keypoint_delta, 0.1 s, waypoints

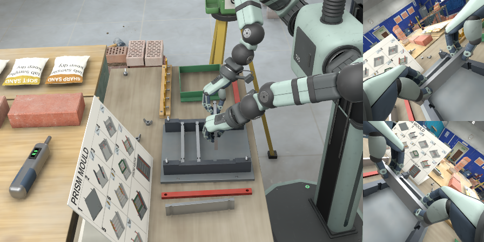R 61 937 1214, 0 96 -27, -99 -4 -16, 4, tips 14 30 104, 18 47 106, 4 46 105, -11 43 101. L 59 935 1096, -1 96 29, 99 5 -15, 4, tips 13 -32 104, 19 -49 105, 4 -48 105, -10 -46 102. Base. Camera 1065, -3 63 78, 100 5 0

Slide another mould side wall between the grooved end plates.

R494501502497500500506500501t498523490i499483493m500494497r501497498 L495501499495499499504500498t501474487i498513494m500507496r501507497
